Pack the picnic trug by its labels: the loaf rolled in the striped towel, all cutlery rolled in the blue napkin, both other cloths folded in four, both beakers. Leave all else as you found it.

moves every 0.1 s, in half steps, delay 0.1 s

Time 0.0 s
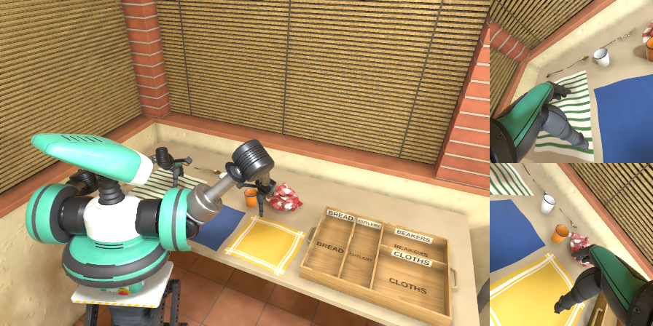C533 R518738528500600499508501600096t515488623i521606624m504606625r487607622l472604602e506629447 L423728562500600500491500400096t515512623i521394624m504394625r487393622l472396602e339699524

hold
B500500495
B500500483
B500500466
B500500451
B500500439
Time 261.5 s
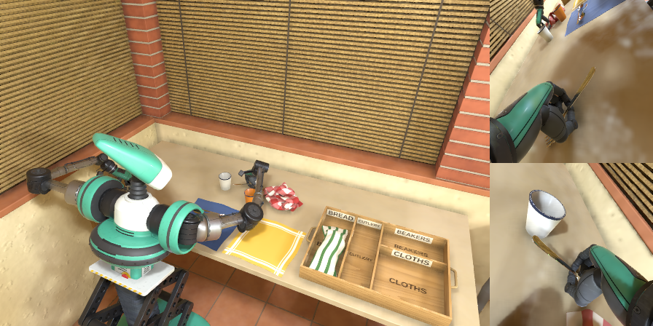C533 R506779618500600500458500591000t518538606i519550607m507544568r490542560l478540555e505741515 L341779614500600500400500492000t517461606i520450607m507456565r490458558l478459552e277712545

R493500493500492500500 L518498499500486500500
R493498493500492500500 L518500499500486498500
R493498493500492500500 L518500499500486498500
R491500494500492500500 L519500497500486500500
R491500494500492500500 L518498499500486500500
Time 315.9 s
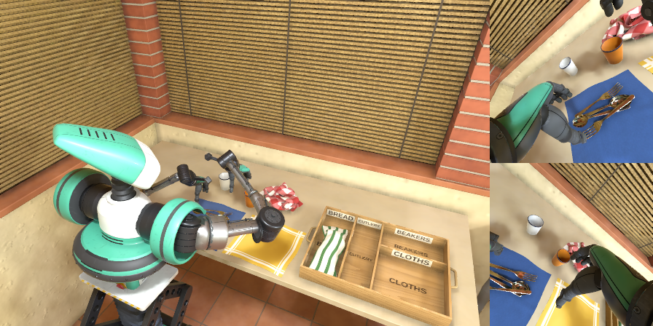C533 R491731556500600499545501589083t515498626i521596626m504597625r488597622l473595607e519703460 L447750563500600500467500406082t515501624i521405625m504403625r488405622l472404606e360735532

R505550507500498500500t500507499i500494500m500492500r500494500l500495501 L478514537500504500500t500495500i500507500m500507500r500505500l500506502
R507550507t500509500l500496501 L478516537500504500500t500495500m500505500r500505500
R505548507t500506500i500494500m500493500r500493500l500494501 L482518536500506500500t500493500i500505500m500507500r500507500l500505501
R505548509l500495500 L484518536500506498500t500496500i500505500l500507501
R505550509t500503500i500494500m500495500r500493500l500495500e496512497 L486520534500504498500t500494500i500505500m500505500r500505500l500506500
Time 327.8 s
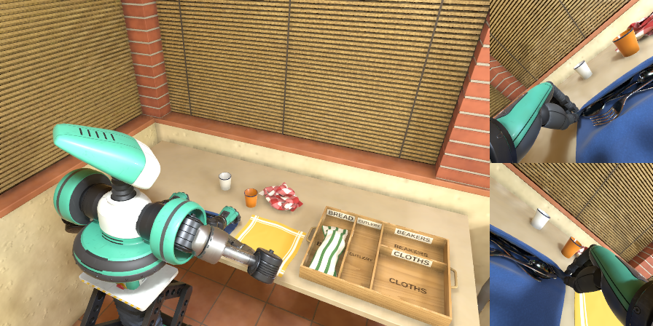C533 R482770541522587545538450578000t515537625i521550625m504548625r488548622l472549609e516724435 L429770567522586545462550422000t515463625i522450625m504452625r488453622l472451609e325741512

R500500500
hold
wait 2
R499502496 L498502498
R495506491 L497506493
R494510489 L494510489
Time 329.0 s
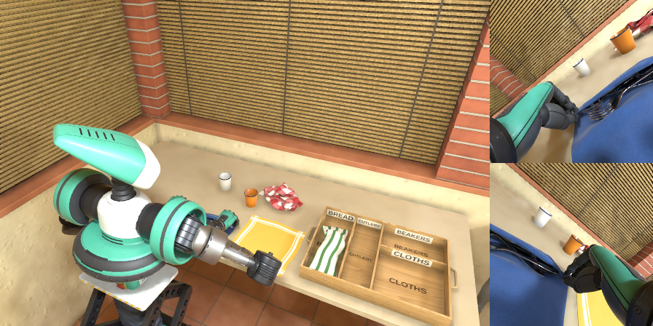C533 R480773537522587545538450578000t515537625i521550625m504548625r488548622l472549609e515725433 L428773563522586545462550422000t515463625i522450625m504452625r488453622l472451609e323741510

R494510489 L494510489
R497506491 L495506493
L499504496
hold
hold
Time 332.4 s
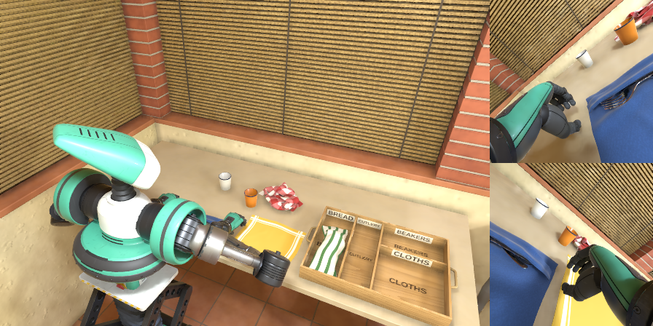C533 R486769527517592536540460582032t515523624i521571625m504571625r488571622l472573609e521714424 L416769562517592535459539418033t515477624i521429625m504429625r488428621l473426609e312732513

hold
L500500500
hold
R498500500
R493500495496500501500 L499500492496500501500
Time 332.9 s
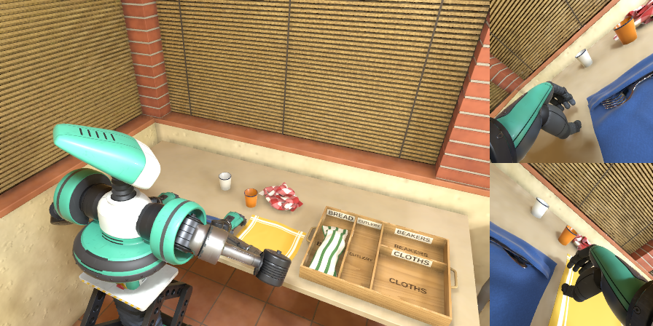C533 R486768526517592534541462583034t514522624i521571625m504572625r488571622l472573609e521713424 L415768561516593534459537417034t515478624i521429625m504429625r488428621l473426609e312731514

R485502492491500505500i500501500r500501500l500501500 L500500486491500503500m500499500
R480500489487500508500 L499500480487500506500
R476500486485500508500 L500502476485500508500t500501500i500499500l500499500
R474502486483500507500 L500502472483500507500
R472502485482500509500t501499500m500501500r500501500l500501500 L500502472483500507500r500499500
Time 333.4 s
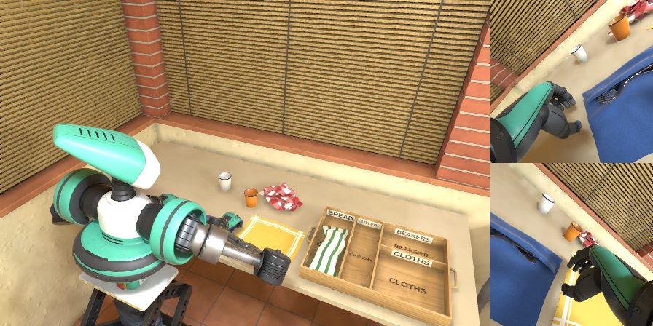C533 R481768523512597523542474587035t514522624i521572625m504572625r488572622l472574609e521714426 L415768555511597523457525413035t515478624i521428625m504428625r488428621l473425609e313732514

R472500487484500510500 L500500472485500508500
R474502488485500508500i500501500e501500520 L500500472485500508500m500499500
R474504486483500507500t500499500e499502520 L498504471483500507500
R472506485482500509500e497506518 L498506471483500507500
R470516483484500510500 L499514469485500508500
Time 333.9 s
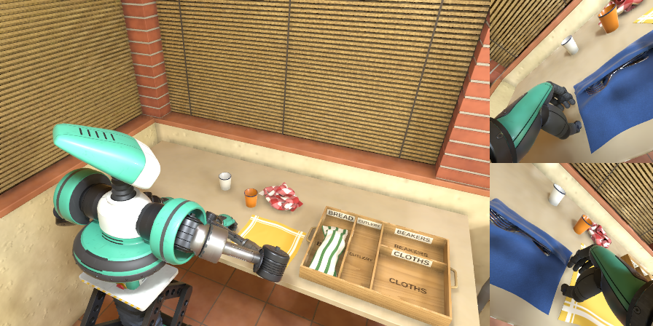C533 R473769518504600508544491589037t515521624i521573625m504573626r488573622l472575609e521715431 L415769547505600508456509411036t515479624i521428625m504427625r488427621l473425609e316734515

R469524481487500506500 L499522467487500506500
R475524482489500504500 L500524472489500504500
R482518487491500505500 L499520480493500505500
R491510494 L500510490e502500502
Le499496506
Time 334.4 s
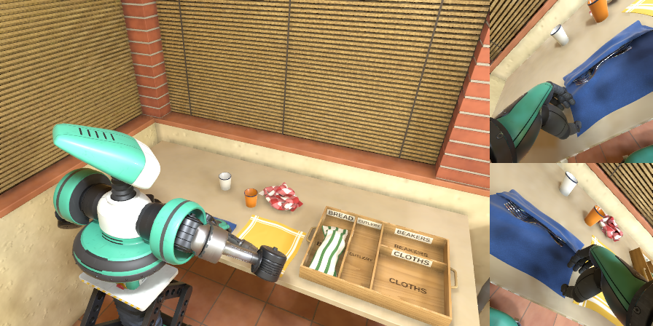C533 R467774514499600499544501590037t515521624i521573625m504573626r488573622l472575609e519718433 L414774541500600500456500410036t515479624i521428625m504427625r488427621l473425609e318736514

L500500500
hold
hold
R500502498 L500504500
R500508498 L500508498498500500500
R500512498 L500512498
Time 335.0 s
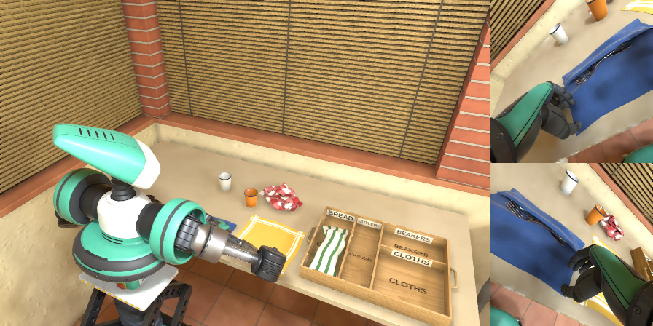C533 R467775514499600499544501590037t515521624i521573625m504573626r488573622l472575609e519719433 L414775541500600500456500410036t515479624i521428625m504427625r488427621l473425609e318736514

R498510500 L500510500
L500508500
hold
R500500500
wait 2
R500504498 L498502500
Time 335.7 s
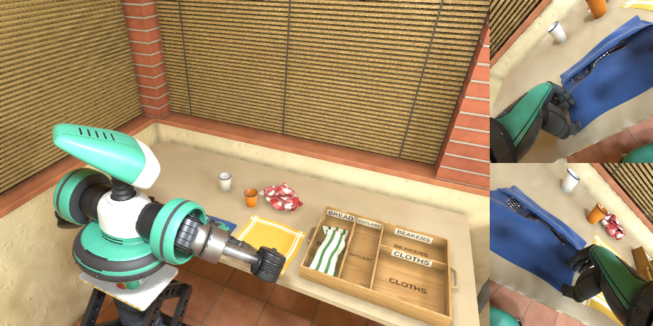C533 R467777514499600499544501590037t515521624i521573625m504573626r488573622l472575609e519719432 L414777540500600499456500410036t515479624i521428625m504427625r488427621l473425609e318736513

R500506498 L498506500
R500508500 L500508500
R500508500 L500510498
R500508500
R500508500m501501500 Lt501501500
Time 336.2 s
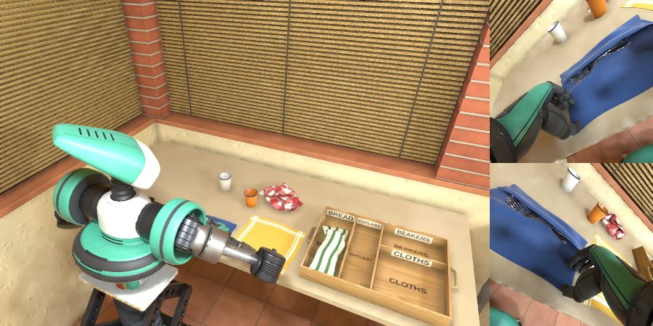C533 R467778514500600500544500590037t515521624i521573625m504572625r488573622l472575609e518720432 L414778540501600500456500410036t514479624i521428625m504427625r488427621l473425609e318736513

hold
Rt500503500i500497500m500498500r500497500l501497500 Lt501498500i500502500m500502500r500502500l500502500
Rt500505500i500495500m500496500r500495500l501495500 Lt501496500i500504500m500504500r500504500l500504500
Rr500495500 L500508500r500504500l500504500
Ri500495500m500496500r500495500l500495500 Li500504500m500504500r500504500l500505500
R502506500t501505500i500495500m500496500r500495500l500495500 Lt501496500i500504500m500504500r500504500l500505500
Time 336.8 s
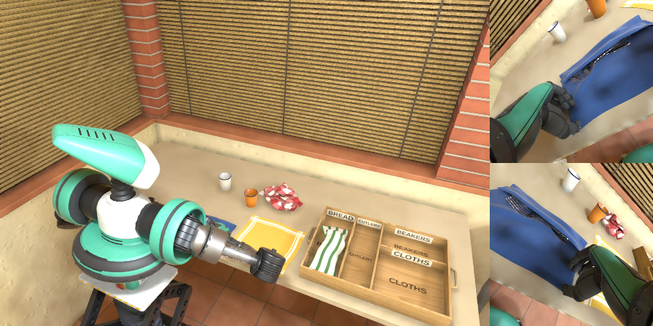C533 R467778514499600500544501590031t514522624i521569625m504568625r488568622l473570609e518720432 L414778540501600500456500410031t514477624i521431625m504431625r488431621l473430609e318736513

Rt501505500i500495500m500496500r500495500l500495500 Li500504500r500504500l500505500
Rt501505500i500495500m500496500r500495500l500495500 Li500504500m500504500r500504500l500505500
Rt500506500i500494500m500496501r500495500l500495500 Lt501496500i500504500m500504500r500504500l500505500
Rt500506500i500494500m500496501r500495500l500495500 Lt501495500i500504500r500504500l500505500
Rt500506500i500494500m500495500r500494500l500495500 L500506500i500504500m500504500r500504500l500506500
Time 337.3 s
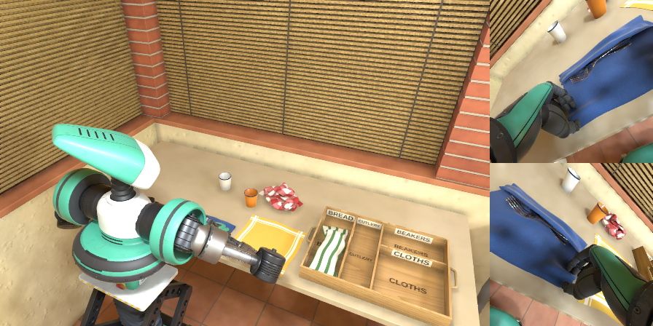C533 R467778514499600500544501590020t515527625i521563626m504563625r488561622l472562609e518720432 L414778540501600500456500410024t515475624i521436625m504436625r488437621l472437609e318736513

Rt500506500i500493500m500494500r500494500l500495500 Lt500495500i500504500m500504500r500504500l500506500
R500508498t500507500i500493500m500495500r500494500l500495500 L500508500t500495500i500505500m500504500r500504500l500506500
Rt500507500i500493500m500495500r500494500l500494500 Lt500495500i500505500m500504500r500504500l500506500
Rt500507500i500492499m500494500r500494500l500494500 Lt500494500i500505500m500504500r500504500l500506500
Rt500507499i500492498m500494500r500494500l500494500 Lt500494500i500505500m500504501r500504500l501506500
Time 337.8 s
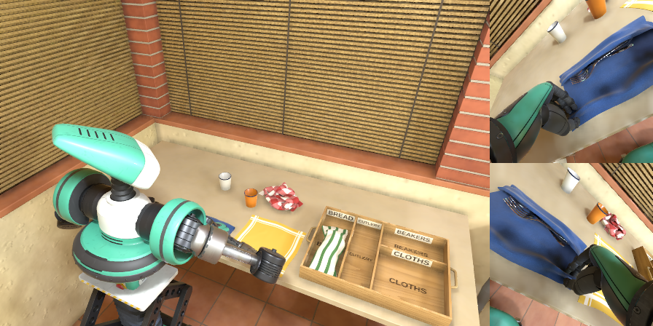C533 R467778514499600500544500590002t515536625i522553626m504554626r488551622l472553610e518720432 L414777540501600499456500410012t515470625i521443626m504443625r488444621l472447610e318736513

R502508500t500508499m500494500 Lt500493500i500505500m500504501r500505500
Rt501508499m500495500 Lt501493500i500506500m500505500r500505500
Rt501507498i499496498m500499499 Lt501492499i500506499m500505499r500505500
Rt501512496i498493497m500498498 Lt501492499i500506498m500505499r500505500
Rt501513496 Lt501491499m500505500
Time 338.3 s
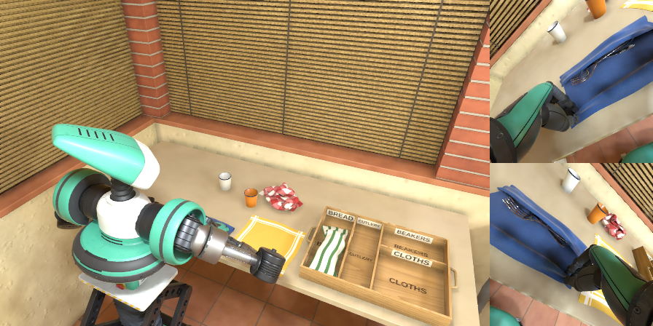C533 R467778514499600500544501590000t514538626i522550626m504549626r488547622l472549609e518720432 L414777540501600499456500410000t515464625i521450626m504449625r488450622l473451610e318736513

R504506501m500497499 Lt501495499i500501500m500499500
R504506501 L499508504t501490497i499505499m500501499
R504508501 Lt501488496i499507498m500502499
hold
hold
hold
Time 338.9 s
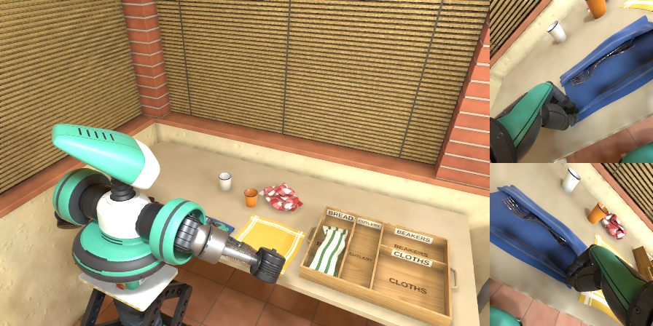C533 R467778514499600500544501590000t514539625i521551626m504549626r488547622l472549609e518720432 L414777540501600499456500410000t515463625i522450625m504450626r488453622l473451610e318736513

R504504503 L500504502
R503498505 L500498502
R505490505500500498500 L501490504
R503482507500500498500 L503482505502500500500
R503478507 L505478505500500502500
R503476509 L505476507
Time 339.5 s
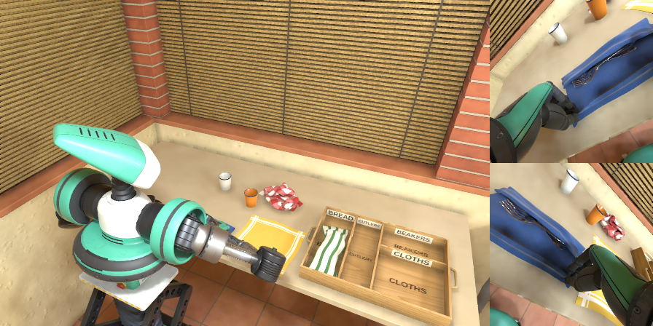C533 R468775515500600499544501590000t514539625i521551626m504550626r488547622l472549609e518719433 L415775541500600500456500410000t515463625i522450625m504451625r488453622l473451610e318736514

R504476511498500500500 L506476511498500502500
R506476513496500501500 L506478513496500501500
R508478515493500503500 L508478513495500503500
R508478513 L508478513495500503500
R506478513496500501500 L508478513496500501500
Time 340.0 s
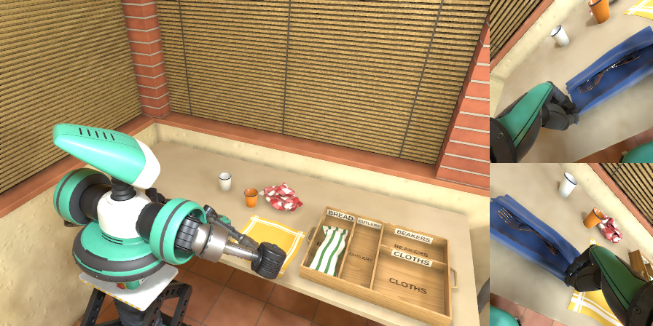C533 R469769518499600496544504590000t514539625i521551626m504550626r488547622l472549609e519718435 L416769544498600497456496410000t515463625i522450625m504451625r488453622l473451610e322737517

R506480515495500503500 L506480513496500501500
R507482517495500503500 L507482517495500503500
R509484518495500503500 L509486520495500503500
R511486520493500503500 L511488520493500503500
R513488522493500503500 L509488520493500503500
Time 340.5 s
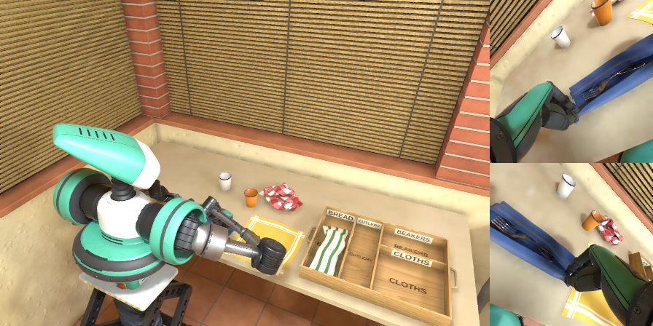C533 R471764523496600491544509589000t514539625i521551626m504550626r488547622l472549609e519717440 L419764549495600492457490410000t515463625i522450625m504451625r488453622l473451610e328737521

R511490522493500503500 L511488522496500501500
R511490522 L511490522496500501500
R511490522496502501500 L511492520493500503500
R509490520495500503500 L511490518
R507492517495500503500 L509492518496500501500
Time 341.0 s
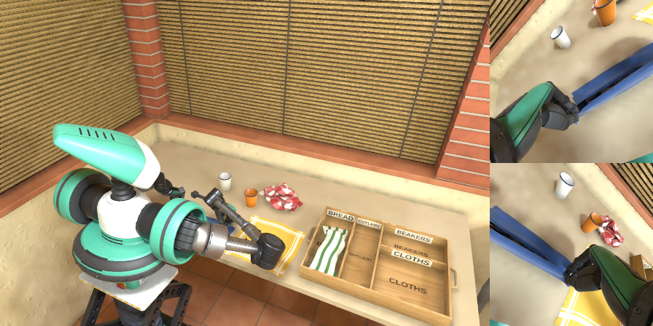C533 R474762528494599486544515589000t514539625i521551626m504550626r488547622l472549609e519716445 L421762554493599487457485411000t515463625i522450625m504451625r488453622l473451610e334737525

R508494513496500501500 L506494515496500501500
R505496509 L504496511
R503496509 L503496507
R501496504500500502500
hold
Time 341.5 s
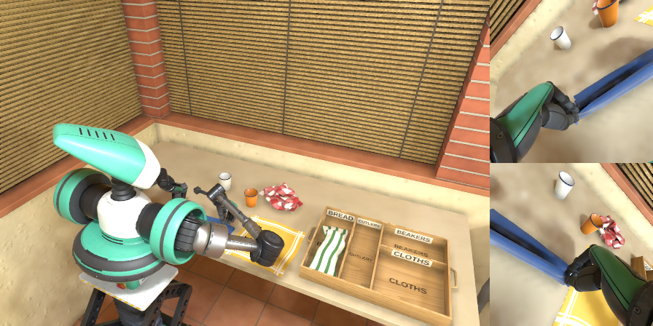C533 R475761531493598484543517588000t514539625i521551626m504550626r488547622l472549609e518716447 L422761556493599485457483411000t515463625i522450625m504451625r488453622l473451610e336736526

L500500500
hold
R500500500
L500498500500500502500
R503498505498500500500 L501498504498500502500
R505496509 L505496509496500501500
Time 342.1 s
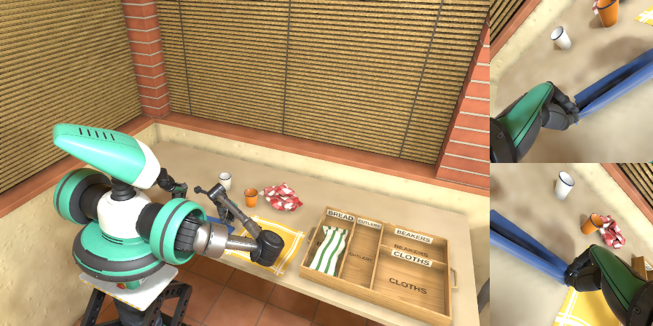C533 R475761531493598484543518588000t514539625i521551626m504550626r488547622l472549609e518716447 L422761557492598485457483411000t515463625i522450625m504451625r488453622l473451610e336736526

R506492515496500501500 L508492513496500501500
R507492517495500503500e501490516 L509490518495500503500
R509492520495500503500 L511492520493500503500
R511494520493500503500 L513494522493500503500
R511496522493500505500 L513496522493500503500
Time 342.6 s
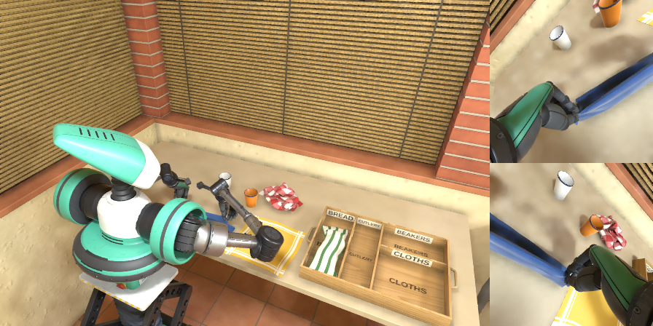C533 R477759536491597479543523587000t514539625i521551626m504550626r488547622l472549609e518715452 L425759561490597479458477412000t515463625i522450625m504451625r488453622l473451610e342735530

R511498522493500505500 L511498522493500503500
R509504520493500505500 L509504520491500503500
R511508520491500503500 L509506520491500505500
R509510520491500505500 L509510518491500505500
R509510518491500505500 L511510520491500503500
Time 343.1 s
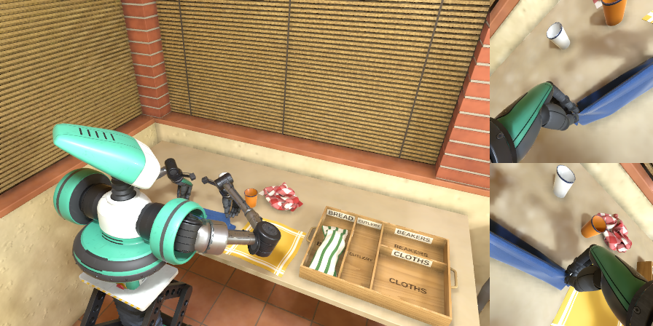C533 R480760540487595473542530586000t514539625i521551626m504550626r488547622l472549609e516715456 L427760566486595472458469414000t515463625i522450625m504451625r488453622l473451610e347734532

R509512518493500505500 L509512520491500503500
R511512518493500503500 L509510518493500503500
R509512520493500503500 L509512518493500505500
R509512518491500503500 L509514520493500505500
R509514518493500503500 L509514518493500503500
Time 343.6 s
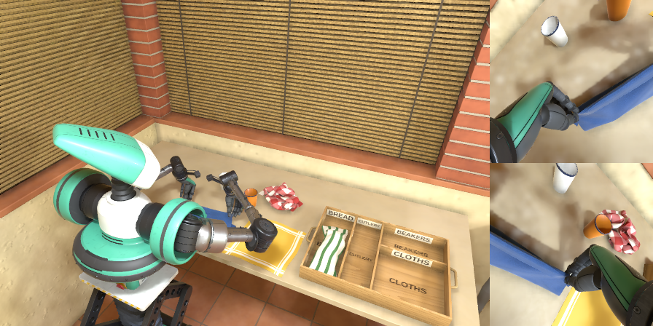C533 R482763545484593466541538583000t514539625i521551626m504550626r488547622l472549609e514715461 L430763571483592465460461417000t515463625i522450625m504451625r488453622l473451610e353733534

R509516518493500503500 L507516517493500503500
R507518517495500503500 L507518517493500503500
R510518516495500503500 L508518515
R508518515496500501500 L508518515496500501500
R508518513496502501500 L508516515496500501500
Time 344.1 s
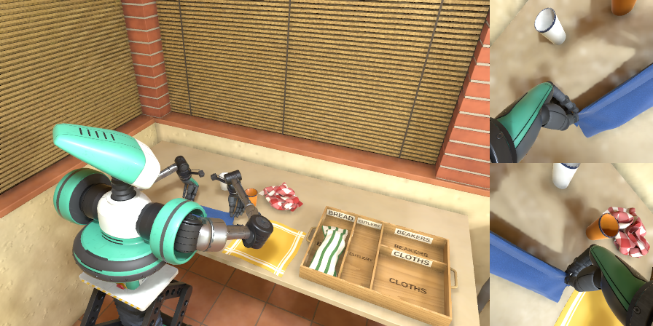C533 R485768550481590460539544581000t514539625i521551626m504550626r488547622l472549609e510716467 L432768575480589460461455420000t515463625i522450625m504451625r488453622l473451610e359731536

R506516513 L506516513
R506512511498500502500 L505514509498500502500
R503508509 L505510507
R503506505 L503506507
R502504502500500500500 L501502504500500500500
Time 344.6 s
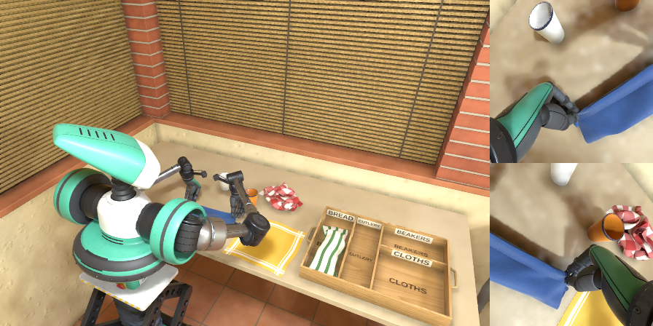C533 R486771552480589458539546580000t514539625i521551626m504550626r488547622l472549609e508716470 L433772578479588458461453421000t515463625i522450625m504451625r488453622l473451610e362730536

hold
hold
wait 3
L500500500502500500500
R500500500502500498500 L500502500504500499500
R500502500505500497500
